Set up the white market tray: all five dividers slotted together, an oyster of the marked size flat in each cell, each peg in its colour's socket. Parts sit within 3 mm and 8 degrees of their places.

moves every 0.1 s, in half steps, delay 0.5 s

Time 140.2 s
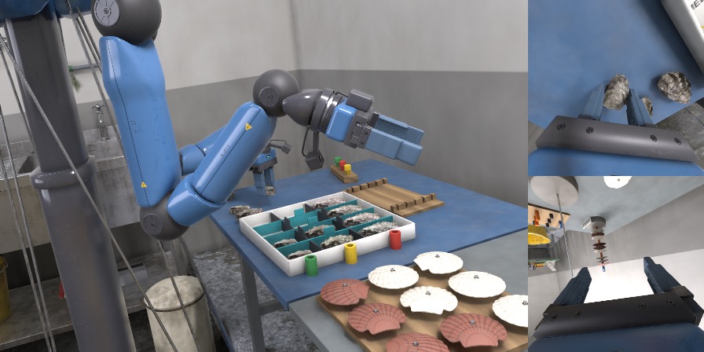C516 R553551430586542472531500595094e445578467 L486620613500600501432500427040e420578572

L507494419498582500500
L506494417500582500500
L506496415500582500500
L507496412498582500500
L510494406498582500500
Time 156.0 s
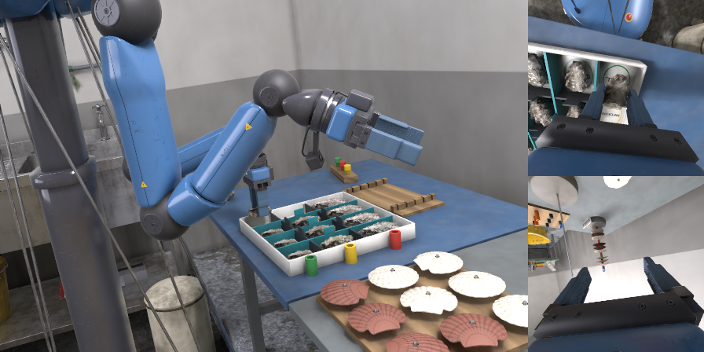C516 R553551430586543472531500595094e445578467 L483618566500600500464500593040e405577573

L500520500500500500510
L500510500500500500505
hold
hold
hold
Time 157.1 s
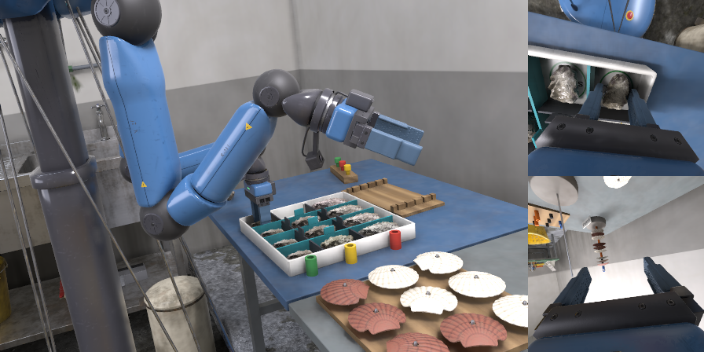C516 R553551430586543472531500595094e445578467 L483629567500600500464500593045e403576573

L498454502
L490436519
L478430542500502500500
L461456574
L446486600500502500518
L440502609
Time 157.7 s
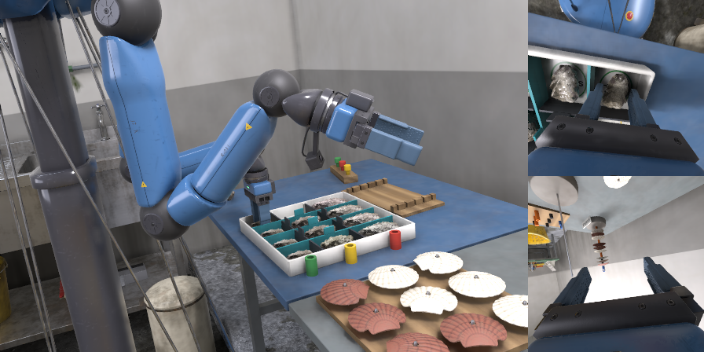C516 R553551430586543472531500595094e445578467 L483624567500600500464500593045e404576573

L441506613502504502500
L450506617502504502500
L461504621502504502500
L459504622502504502500
L450504619
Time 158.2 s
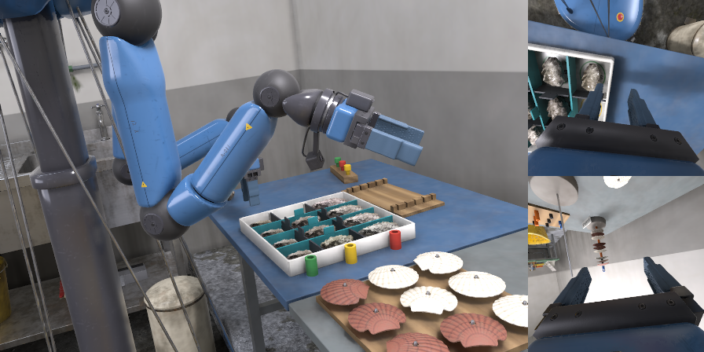C516 R553551430586542472531500595094e445578467 L472614588501600499465501594045e398575564

L439506614502502502500
L429510606502504502500
L430510591
L439510575502502500500
L457508555
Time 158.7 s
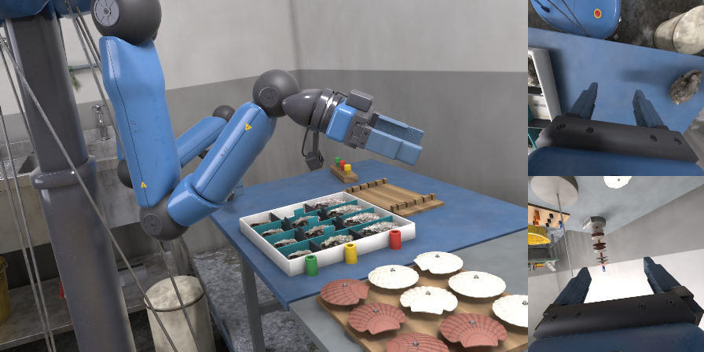C516 R553551430586543472531500595094e445578466 L461615617500600499468501595063e411577560

L473504535
L487502517
L497500505500500502500
hold
hold
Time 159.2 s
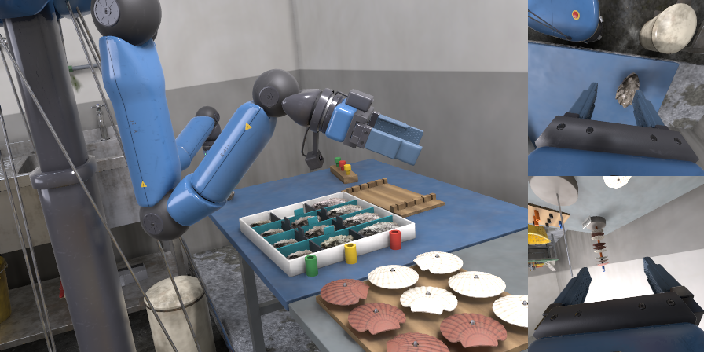C516 R553551430586542472531500595094e445578467 L444618642501600500471501596063e419578569

hold
L500518502500502500500
L501536504500504500500
L500542502
L500540500500502500488
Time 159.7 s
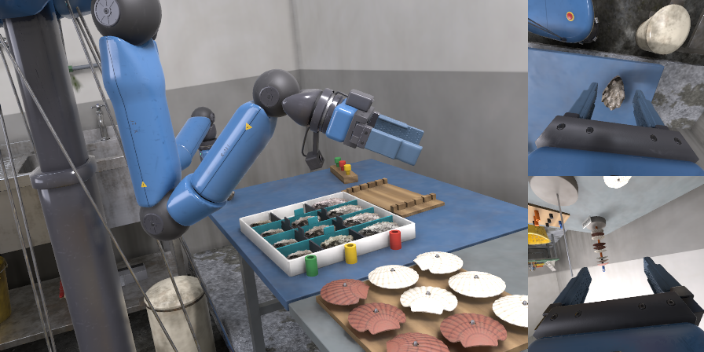C516 R553551430586543472531500595094e445578467 L442618645500600500471500596063e419578571

L500534500
L500524500
L500512500
hold
hold
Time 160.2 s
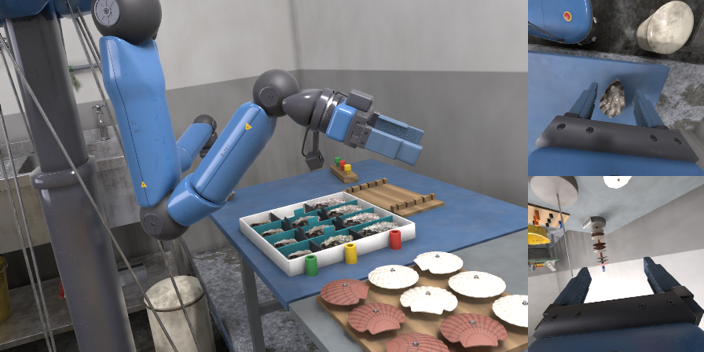C516 R553551430586543472531500595094e445578467 L442626646500600500473500596063e419578570

L500500498502500500486
hold
L500500500
hold
hold
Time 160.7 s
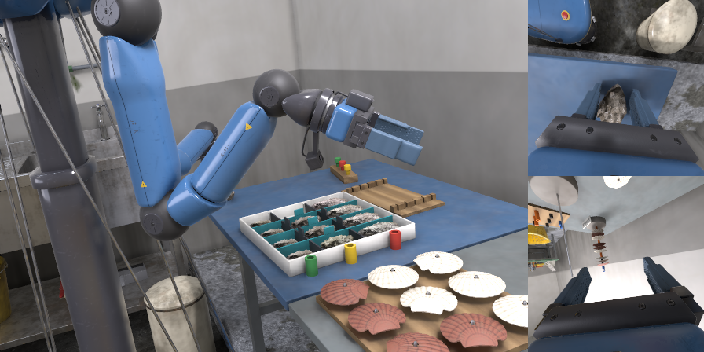C516 R553551430586542472531500595094e445578467 L442630646500600500473500596051e419578570

hold
L503480497
L512462487500498500500
L532464458
L554474431498496500500
L570482415
L575488410500496498500
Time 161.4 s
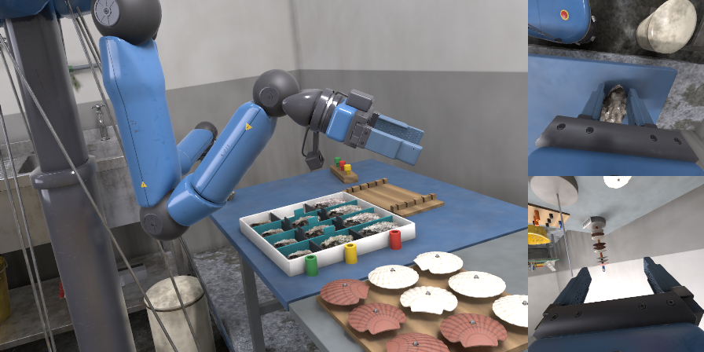C516 R553551430586543472531500595094e445578467 L442628645500600501473499596041e419578569

L576492406500494498500
L576492406498494498500
L576492408498494498500
L578492407500492498500
L578490405500492498500
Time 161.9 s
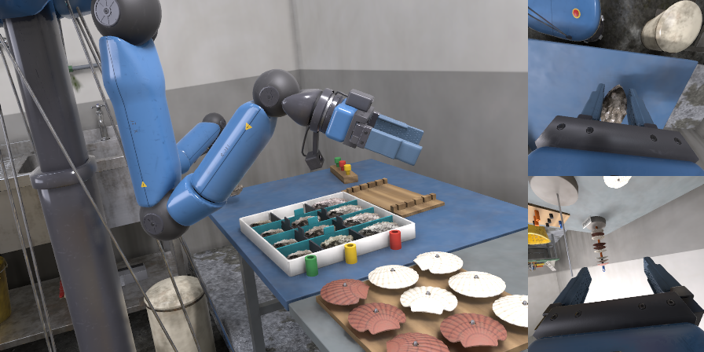C516 R553551430586543472531500595094e445578467 L457621627499600501470499595041e413577562

L578490405498494498500
L578492407498494498500
L576492408
L570492417498496500500
L558496430
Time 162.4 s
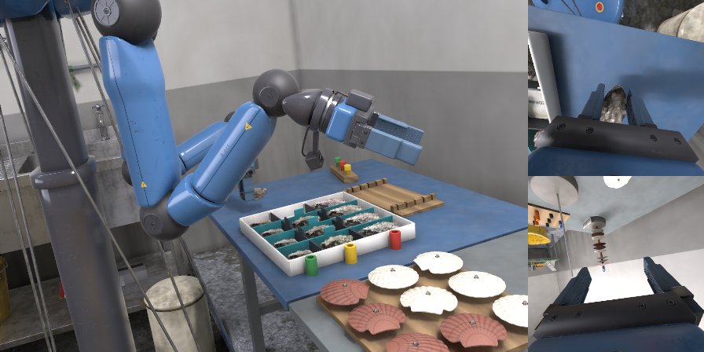C516 R553551430586542472531500595094e445578467 L476619603500600501464499593041e408577566

L540500450498498498500
L525502472
L512502487
hold
hold
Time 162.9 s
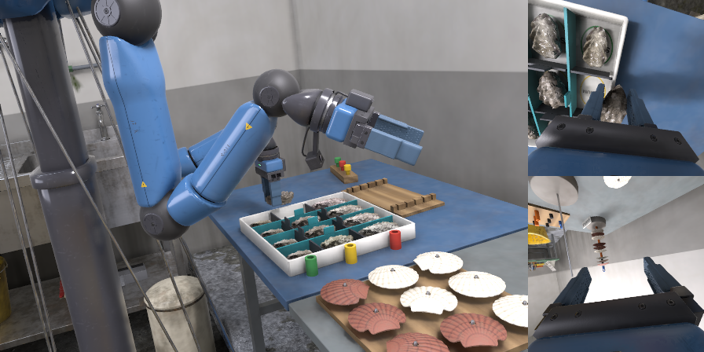C516 R553551430586543472531500595094e445578467 L496617577499600501460499592041e419578571

hold
hold
hold
hold
L500516500
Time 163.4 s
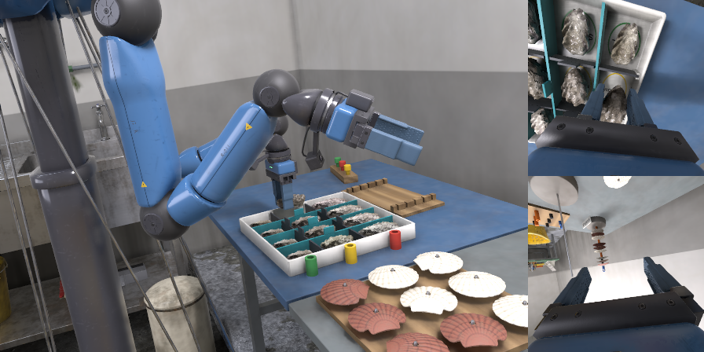C516 R553551430586543472531500595094e445578467 L500618573500600500460500592041e422578571

L500532500
L500538500
L500536500
L500530500
L500520500500500500510
L498510500500500500505
hold
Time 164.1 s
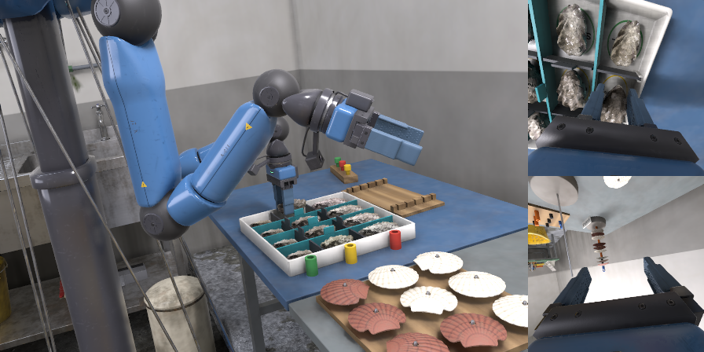C516 R553551430586543472531500595094e445578467 L500624573500600500460500592041e421578571

hold
hold
hold
L500500500
hold
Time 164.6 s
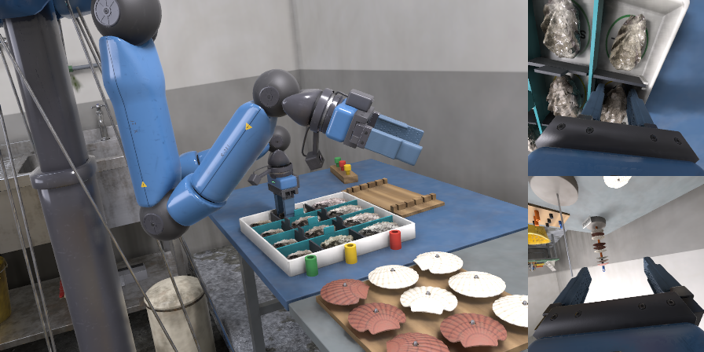C516 R553551430586542472531500595094e445578467 L500628573500600500460500592041e420578571

hold
L500478500
L502456502
L506434507
L510422518502498500500
L531442550502496498500
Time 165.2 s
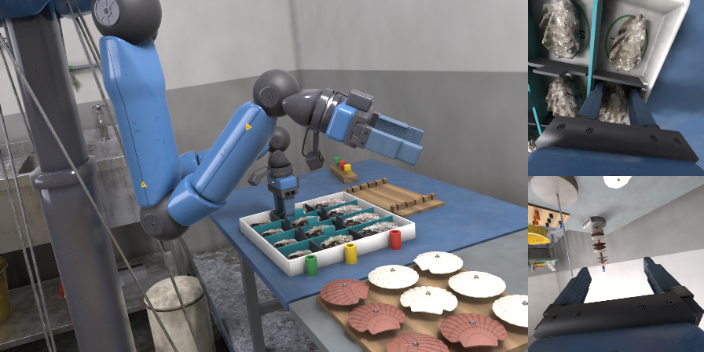C516 R553551430586543472531500595094e445578467 L500629573500600500460500592046e420578571

L553474583503496497500
L562494597503496495500
L563500601503496495500
L563502601505494495500
L563502599507494492500
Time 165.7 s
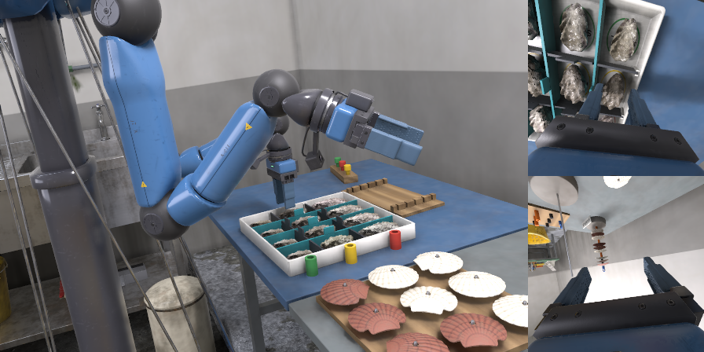C516 R553551430586542472531500595094e445578467 L503613579501600500459500591046e426578572

L563502599507494492500
L563500601505494493500
L565500600505494493500
L565502600504494491500
L565502600506494490500
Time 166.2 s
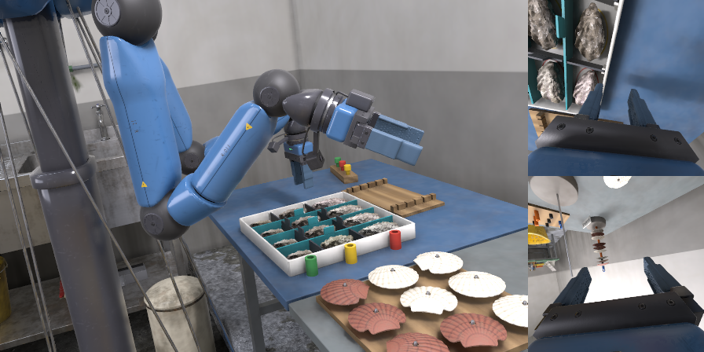C516 R553551430586543472531500595094e445578467 L519612603505600503455500589046e444574579

L563502599507494492500
L563502599505494493500
L562502597503494493500
L556500586503496495500
L546500570503498495500
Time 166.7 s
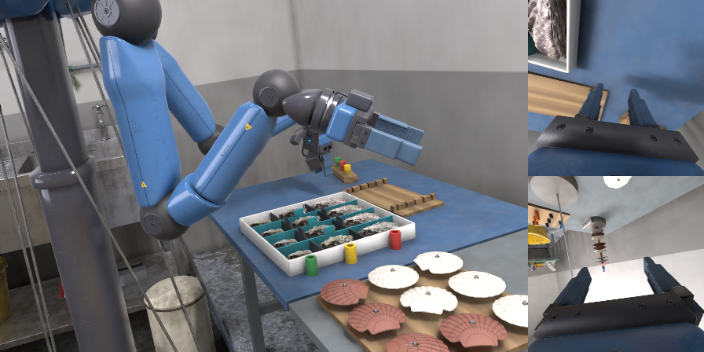C516 R553551430586543472531500595094e445578467 L539613633512599508449500586046e461565593

L531500548
L519500529502498498500
L509500512
hold
hold
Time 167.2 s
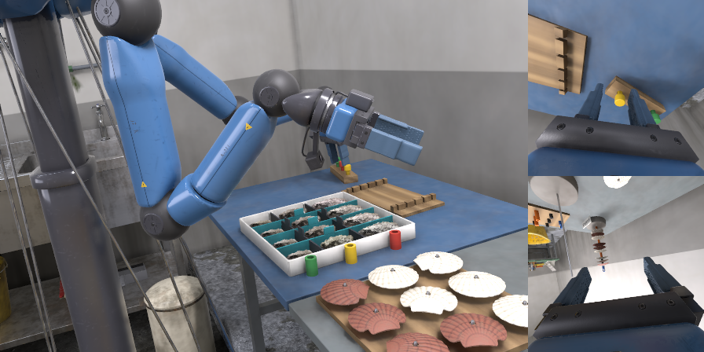C516 R553551430586543472531500595094e445578467 L553613656516598510446500584046e478547608

hold
hold
hold
hold
L500518498
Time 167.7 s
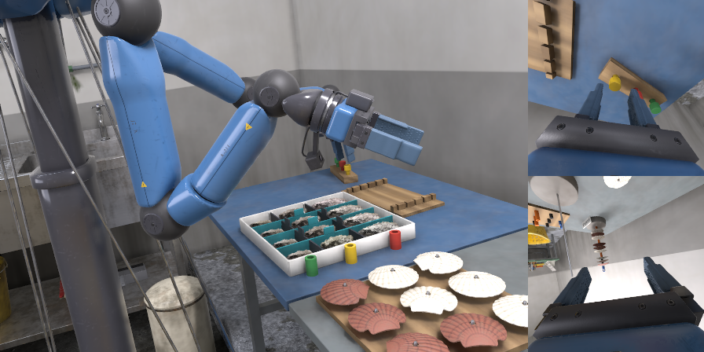C516 R553551430586543472531500595094e445578467 L557613661517598511445500583046e481541612

L502534498500500500488
L502536498
L500528500
L500516500
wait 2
L498498500500500500476
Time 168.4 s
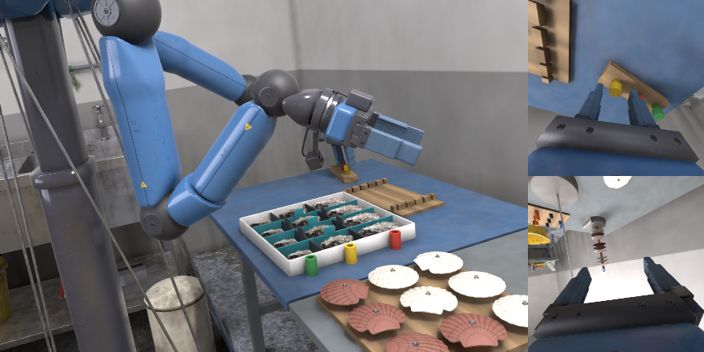C516 R553551430586542472531500595094e445578467 L557619661517598511445500583040e483538612

hold
L500500500
hold
hold
hold
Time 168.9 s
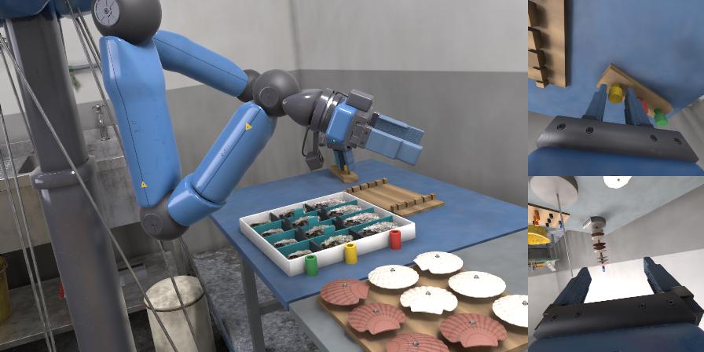C516 R553551430586542472531500595094e445578467 L557621661517598511445500583023e484536613

L500480500
L499458496
L497448478500504500500
L493444459500508500500
L489458429500512502500
L485480395498518502500
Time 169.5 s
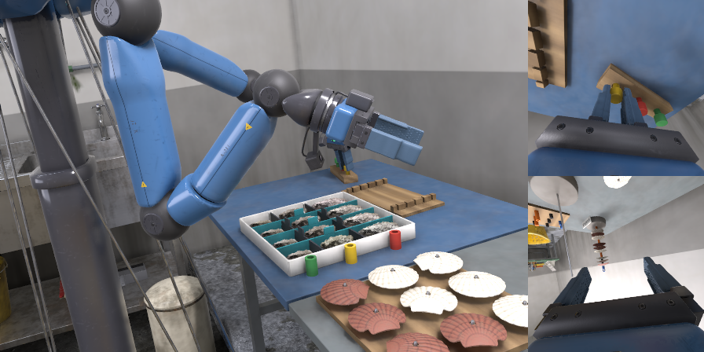C516 R553551430586543472531500595094e445578467 L557619661517598511445500583022e483538613

L484496379498522502500
L485500374498524502500
L485502374498526502500
L483504375498526502500
L483504375498528502500
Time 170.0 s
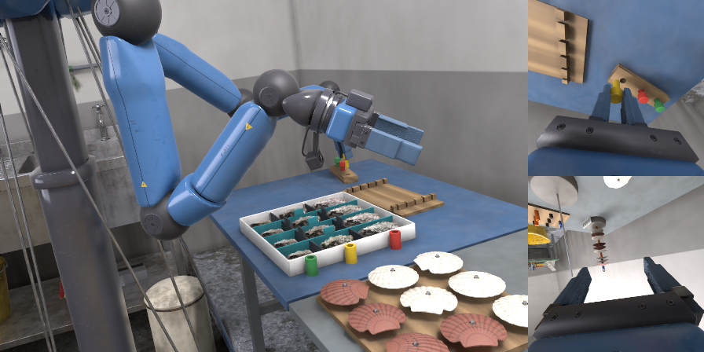C516 R553551430586542472531500595094e445578467 L555608649518598510451500587022e474553601

L483502375498528502500
L483502375498530502500
L483504375498530500500
L483502375498530500500
L485502376498530500500
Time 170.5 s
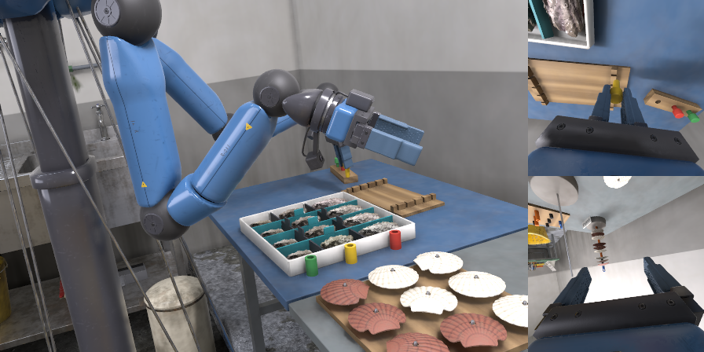C516 R553551430586543472531500595094e445578466 L550608611518598505476499597022e464565585

L485502376498530500500
L483502377498530500500
L483502377500528498500
L483500377500528498500
L484500379498526498500
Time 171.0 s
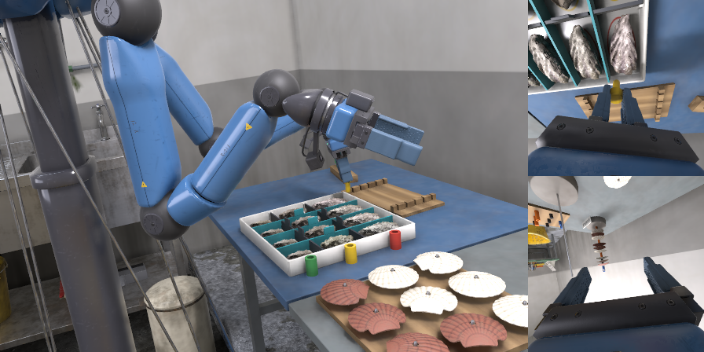C516 R553551430586543472531500595094e445578467 L545608577518598500504500600022e457570573

L484502379498526498500
L484502379498524498500
L484500379498522498500
L486502388500518498500
L487506403500514498500
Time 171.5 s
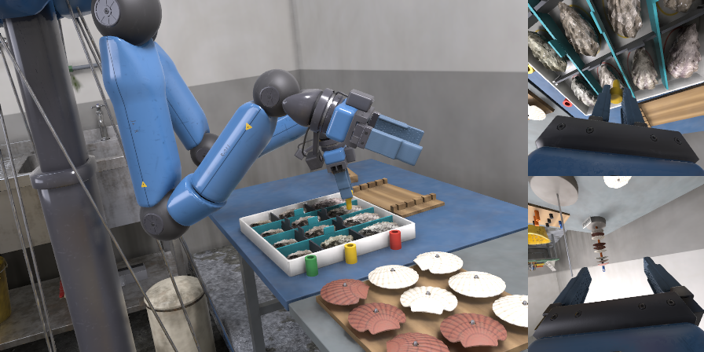C516 R553551430586543472531500595094e445578467 L540609546518598495528499596022e454571564

L490508428498508498500
L495510458498504500500
L498506482
L499502496
hold
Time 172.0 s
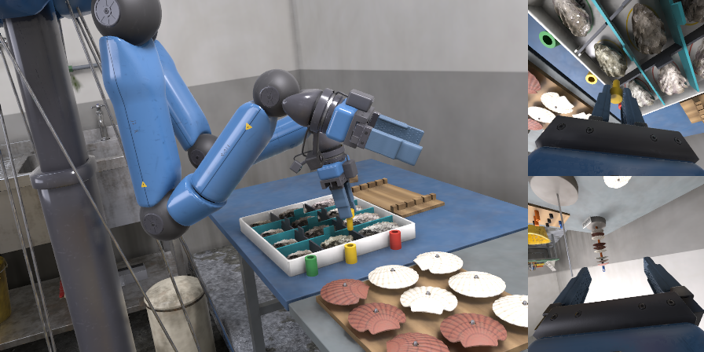C516 R553551430586543472531500595094e445578467 L536610514518598491547499588022e455569553

hold
hold
hold
hold
hold
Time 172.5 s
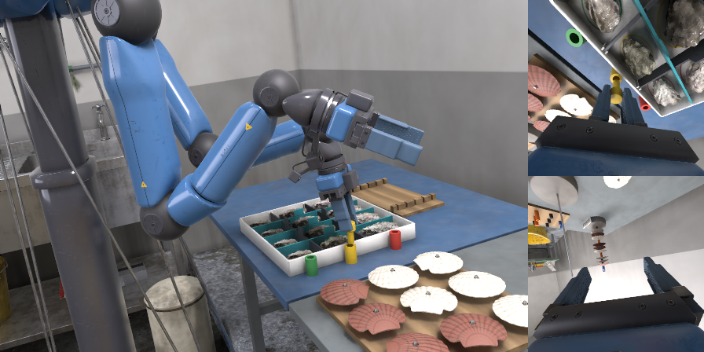C516 R553551430586543472531500595094e445578467 L534612505518598490550500587022e455568551

L498500498
L496504499
L496508501
L498510500
L500510500
L500510500
L500510500
L500510500
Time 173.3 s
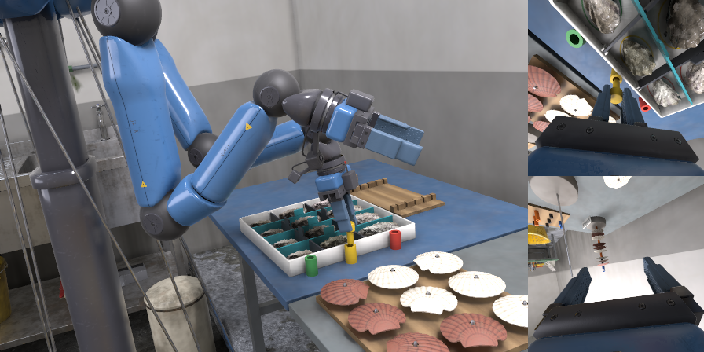C516 R553551430586543472531500595094e445578467 L534612505518598490549500587022e455568551

L500510500
L500512500
L500512500
L500510502
L500510502
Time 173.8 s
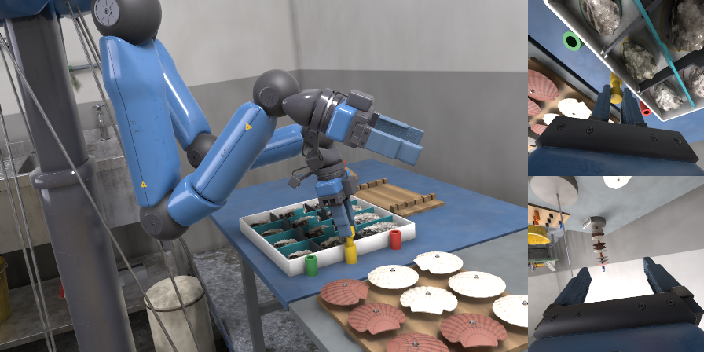C516 R553551430586543472531500595094e445578467 L534615505518598490549500587022e455568551

L500510500
L500508500
L500504500
hold
hold
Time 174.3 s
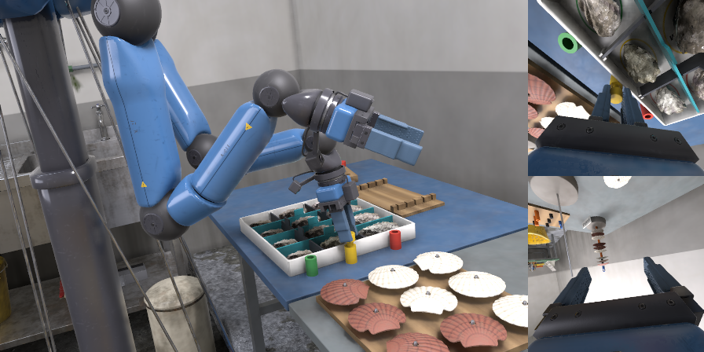C516 R553551430586542472531500595094e445578467 L534619505518598490550500587022e454569551

L500500500500500500512
hold
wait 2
L500498500
L500480500
L501460504
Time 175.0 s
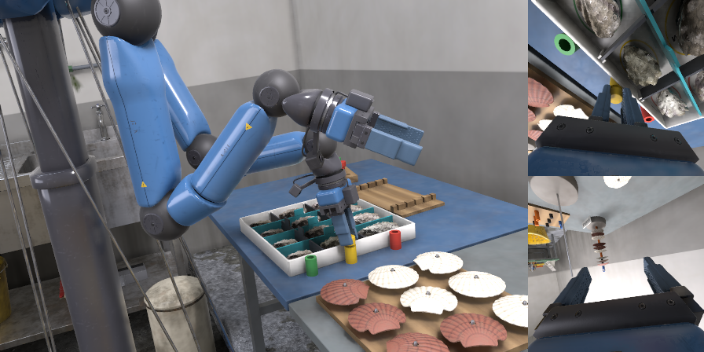C516 R553551430586543472531500595094e445578467 L534620505518598490549500587022e454569551

L504460538502494500500
L508470576502488500500
L510484602502484500500
L511494616502482500500
L512500622502480500500
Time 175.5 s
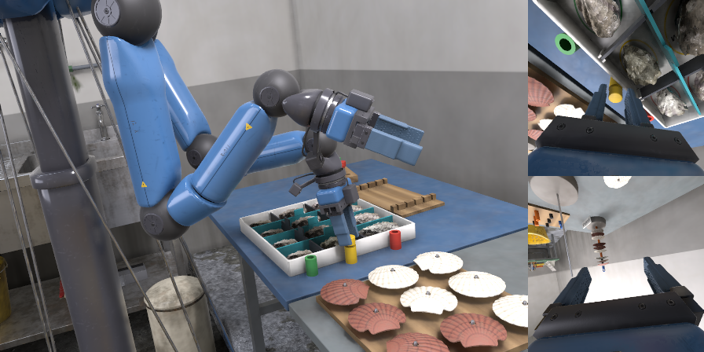C516 R553551430586543472531500595094e445578467 L534616506518598490549500587034e455568551

L514502620503478497510
L514502620503476497500
L514500620503474497500
L512500620503472497500
L512500620503472495500
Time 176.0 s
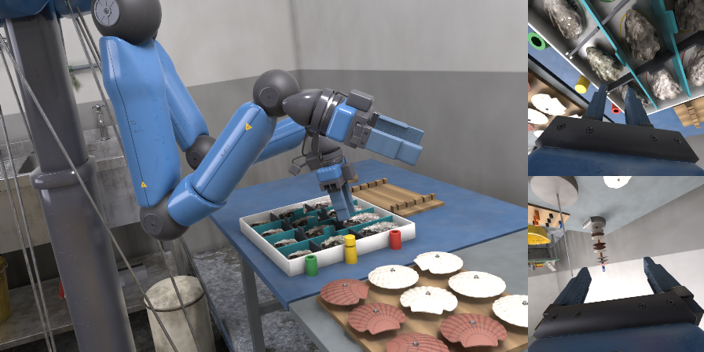C516 R553551430586542472531500595094e445578467 L537611530519598493538499593034e451571561

L514500620503472495500
L514500620503472495500
L514500620503472495500
L512500620503472495500
L512500620503472493500
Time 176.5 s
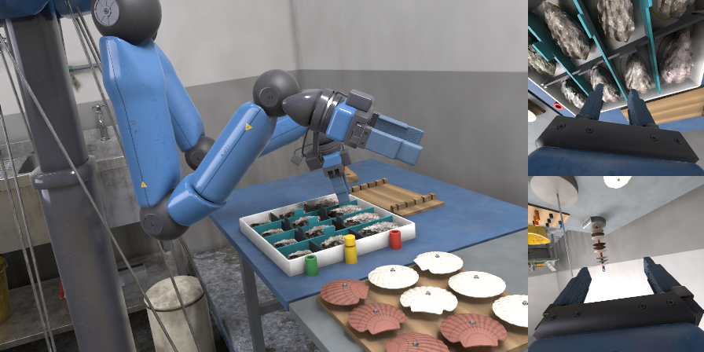C516 R553551430586543472531500595094e445578467 L541612567523597501511496599044e450573570

L514500620503472493500
L514500620503472493500
L512500620502472491500
L512500620500474492500
L514498620500474492500
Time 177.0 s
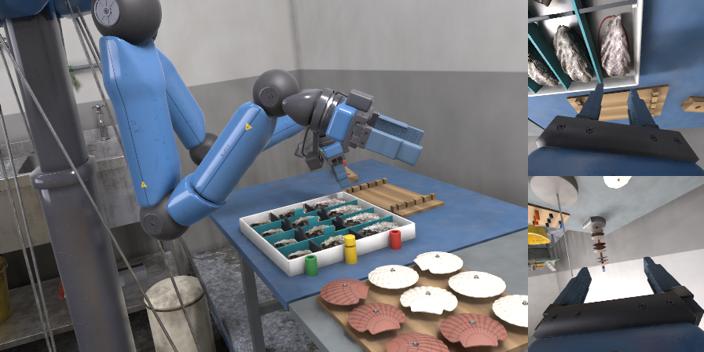C516 R553551430586543472531500595094e445578467 L545612600526596510484494599044e453571578

L513498618503476493500
L513500618503478493500
L513500618500478492500
L513498618500480492500
L513498606501484494500
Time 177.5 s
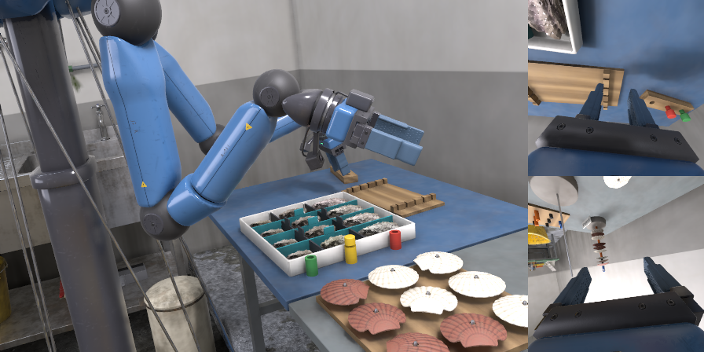C516 R553551430586543472531500595094e445578467 L549612631529594516461496592044e460566590

L511498588501488496500
L507498562501492496500
L504498536502496498500
L501498516
hold
